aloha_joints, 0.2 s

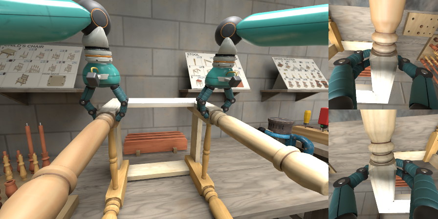R joints 82 69 -56 95 82 -90 -40, 551 -291 1015, 24 -3 -97, 11 99 -1, 46, tips 0 -32 145, 12 30 146, -12 30 146. L joints 88 30 -48 76 64 -101 -39, 584 50 1016, 25 -2 -97, 9 100 0, 45, tips 0 32 145, 12 -30 146, -12 -30 146. Torso joints 474. Base. Head -15 8. Camera 198 -24 1086, 96 -25 -15, -25 -97 0
[1.543, 0.527, -0.842, 1.328, 1.124, -1.756, -0.686, 0.36, 0.000, 0.032, 0.145, 0.012, -0.030, 0.146, -0.012, -0.030, 0.146, 1.431, 1.196, -0.981, 1.651, 1.425, -1.567, -0.705, 0.36, 0.000, -0.032, 0.145, 0.012, 0.030, 0.146, -0.012, 0.030, 0.146, 0.474, 0.000, 0.000, 0.000, -0.257, 0.146]

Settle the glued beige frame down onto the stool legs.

[1.552, 0.513, -0.845, 1.295, 1.130, -1.760, -0.699, 0.24, 0.000, 0.000, 0.133, 0.012, -0.004, 0.137, -0.012, -0.006, 0.140, 1.440, 1.185, -0.985, 1.621, 1.434, -1.584, -0.724, 0.24, 0.000, 0.000, 0.133, 0.012, 0.006, 0.138, -0.012, 0.006, 0.139, 0.474, 0.000, 0.000, 0.000, -0.256, 0.147]
